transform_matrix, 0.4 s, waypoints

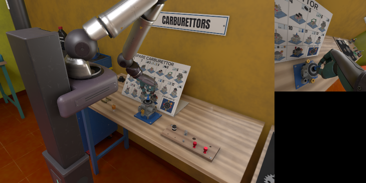R 388 -52 147, 0 0 -100, 71 -71 0, 0, tips 15 37 124, 16 59 125, 7 44 68, -10 41 61, -21 40 55. Base. Camera -316 -592 657, 66 58 -48, 65 -76 -2
matrix: 0.708 0.706 0.003 0.388 0.706 -0.708 0.002 -0.052 0.003 0.001 -1.000 0.147; gripper: 0.000; thumb: 0.015 0.037 0.124; index: 0.016 0.059 0.125; middle: 0.007 0.044 0.068; ring: -0.010 0.041 0.061; little: -0.021 0.040 0.055
base: 0.000 0.000 0.000

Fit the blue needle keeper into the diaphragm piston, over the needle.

matrix: 0.708 0.706 0.012 0.388 0.706 -0.708 -0.016 -0.051 -0.003 0.020 -1.000 0.138; thumb: 0.015 0.040 0.123; index: 0.016 0.056 0.124; middle: 0.007 0.044 0.069; little: -0.021 0.040 0.056
